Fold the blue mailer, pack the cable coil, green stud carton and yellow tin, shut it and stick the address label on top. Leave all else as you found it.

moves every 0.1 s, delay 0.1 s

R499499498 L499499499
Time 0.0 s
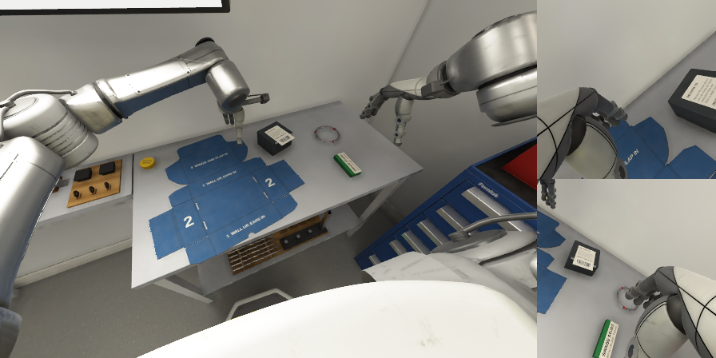C552 R574579354500600500471500596104t509490633i525612635m507613635r489613631e610474265 L473605383500600500529500404104t509510633i525388635m507387635r489387631e406552312 E483552

E508501
E526502
E543504
E545504
hold
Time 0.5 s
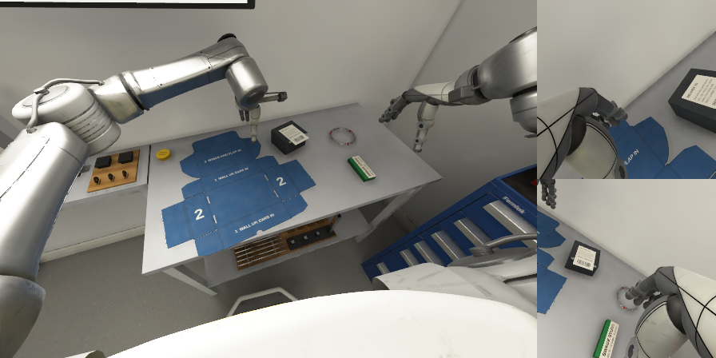C553 R587579344500600500482500598104t509490633i525612635m507613635r489613631e613474253 L491605385500600500518500402104t509510633i525388635m507387635r489387631e416551322 E489553

hold
hold
hold
hold
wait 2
B498499503
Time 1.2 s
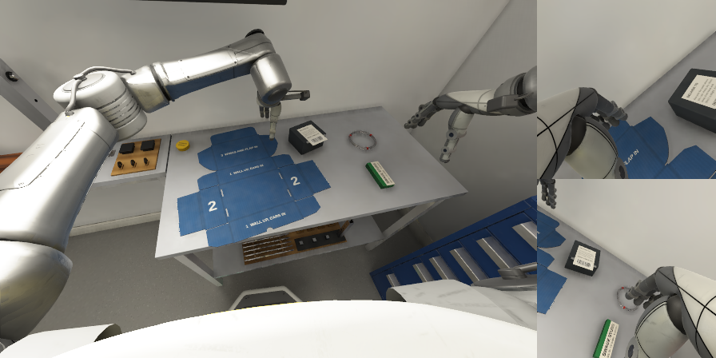C553 R596578337500600500489500599104t509490633i525612635m507613635r489613631e615474244 L503604386500600500511500401104t509510633i525388635m507387635r489387631e423551328 E494553

B489493514
B477483531
B466474546
B460470554
R502499497 B459470555
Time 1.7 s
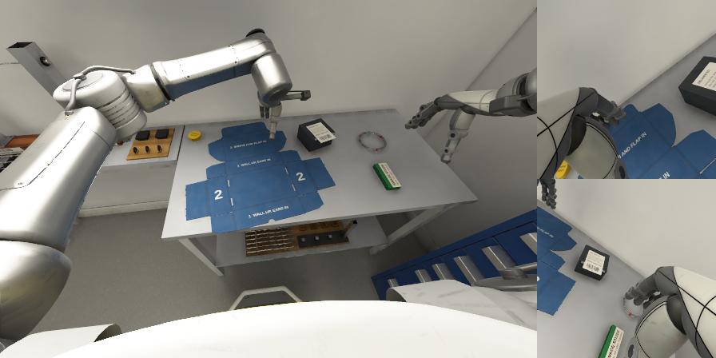C553 R596578337500600500489500599104t509490633i525612635m507613635r489613631e614474242 L503604385500600500511500401104t509510633i525388635m507387635r489387631e425551331 E494553

B464474549
B473481537
B486490519
hold
L498500500
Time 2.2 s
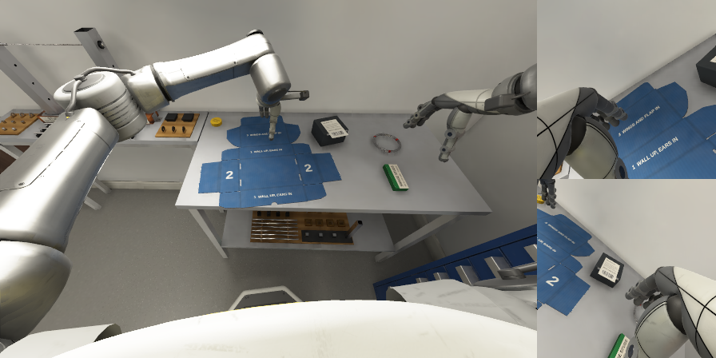C553 R596579338500600500489500599104t509490633i525612635m507613635r489613631e614474246 L502604387500600500511500401104t509510633i525388635m507387635r489387631e422552329 E494553

hold
hold
hold
hold
hold
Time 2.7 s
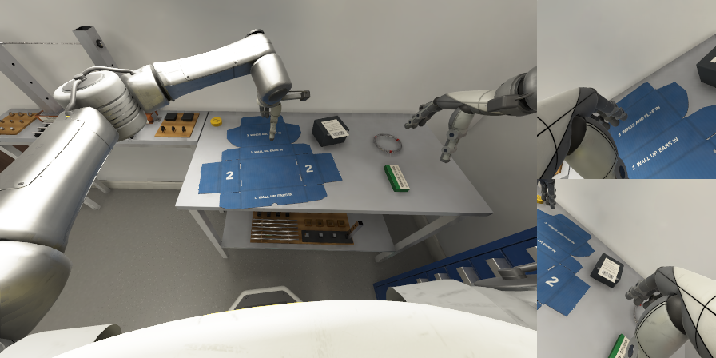C553 R596578337500600500489500599104t509490633i525612635m507613635r489613631e615474244 L503604386500600500511500401104t509510633i525388635m507387635r489387631e423551328 E494553

hold
hold
R499499498
Re510502504 Le502499500
Re516502506 Le502497500
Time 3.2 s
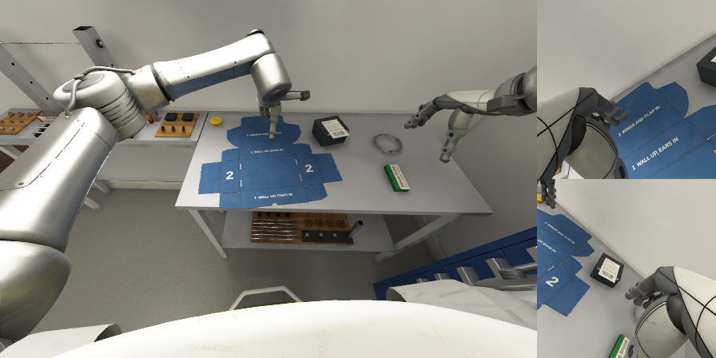C553 R596579337500600500489500599104t509490633i525612635m507613635r489613631e615474244 L503605386500600500511500401104t509510633i525388635m507387635r489387631e423551328 E494553

R500500499e519502508 L500500499e502495500
Re520503508 Le502495500
Re522503509 Le502494499
Re522503509 Le502493499
Re522504509 Le502492499
